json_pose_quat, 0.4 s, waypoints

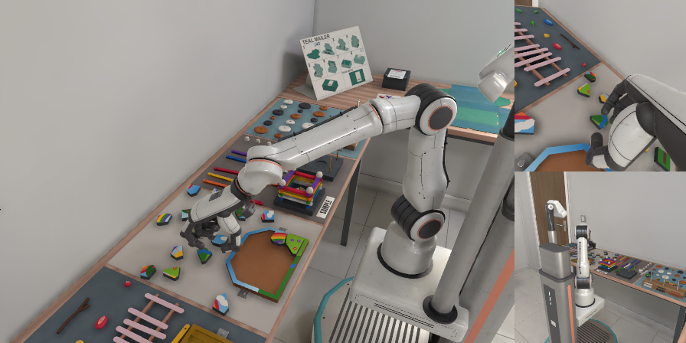R 521 389 43, -4 9 -100, 96 28 -1, 25, tips 24 34 155, 24 99 156, 9 62 105, -14 57 94, -30 55 84. Camera 87 960 787, 38 -73 -57, -89 -46 -1
{"arm": {"position": [0.521, 0.389, 0.043], "rotation": [0.043, -0.599, -0.799, -0.024], "gripper": 0.025, "thumb": [0.024, 0.034, 0.155], "index": [0.024, 0.099, 0.156], "middle": [0.009, 0.062, 0.105], "ring": [-0.014, 0.057, 0.094], "little": [-0.030, 0.055, 0.084]}}

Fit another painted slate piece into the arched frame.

{"arm": {"position": [0.588, 0.458, 0.031], "rotation": [0.024, -0.521, -0.852, -0.032], "index": [0.023, 0.099, 0.156], "ring": [-0.014, 0.057, 0.093], "little": [-0.030, 0.056, 0.084]}}
